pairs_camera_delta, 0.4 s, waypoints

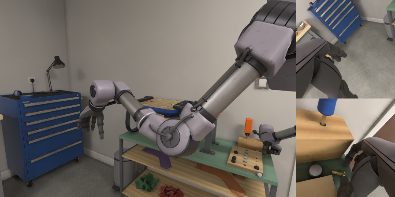R 814 387 1103, -10 95 29, 96 1 29, 10, tips 16 29 108, 22 64 110, 5 44 74, -11 40 66, -27 38 60. L -228 147 702, -2 99 17, 66 14 -74, 96, tips 15 12 123, 26 -105 124, 5 -106 125, -16 -106 122, -40 -102 103. Base. Camera 1263, 2 -99 -17

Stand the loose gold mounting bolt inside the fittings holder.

R: position x=+3 y=+14 z=+1 grip=-1 thumb thumb_x=+0 thumb_y=+0 thumb_z=+0 index index_x=+0 index_y=-1 index_z=+0 middle middle_x=+0 middle_y=+0 middle_z=-1 ring ring_x=+0 ring_y=+0 ring_z=-1 little little_x=+0 little_y=+1 little_z=+0 | L: position x=+0 y=+0 z=+0
